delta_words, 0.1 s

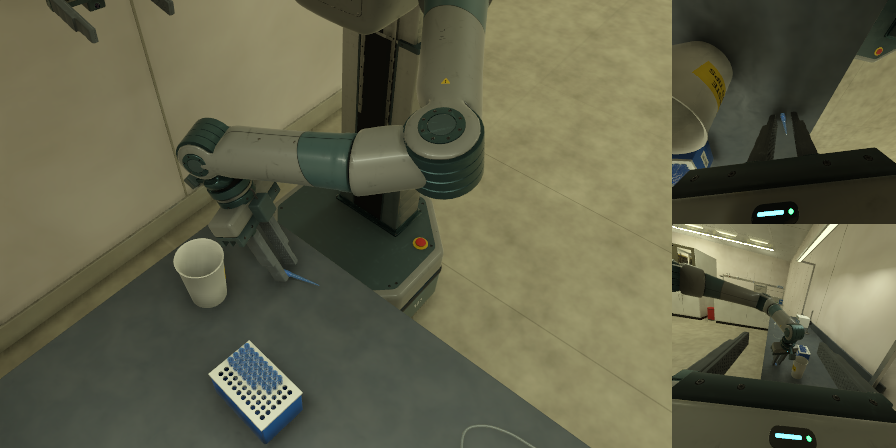R -332 504 857, 68 7 -73, -73 -5 -68, 128. L -85 805 580, 38 91 -15, 37 0 93, 26. Camera 825, 0 77 64, 100 -1 0

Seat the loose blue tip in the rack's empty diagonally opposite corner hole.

R right 0 tipaway 0 L down 3 tipaway 0
